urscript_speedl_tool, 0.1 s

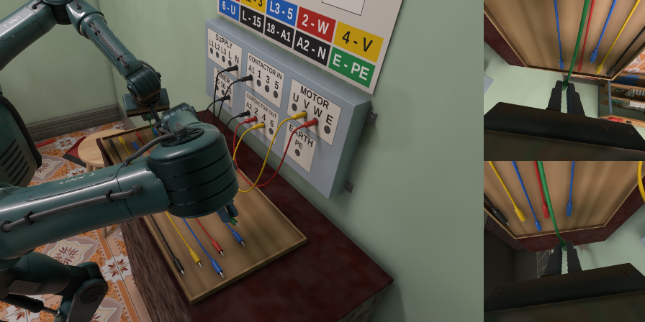R -2 516 482, 48 77 -42, 70 -5 71, 11. L -243 516 852, -17 77 61, -94 6 -34, 11. Base. Camera 1465, 3 62 79, 100 -5 0

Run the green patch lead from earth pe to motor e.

speedl(in_tool([-0.131, 0.017, -0.082, -0.55, 0.17, -0.38]), a=5) # right
rq_move(255) # right
speedl(in_tool([0.036, -0.077, -0.169, 0.59, 0.17, 0.42]), a=5) # left
rq_move(255) # left
set_base([0.000, 0.000, 0.00])
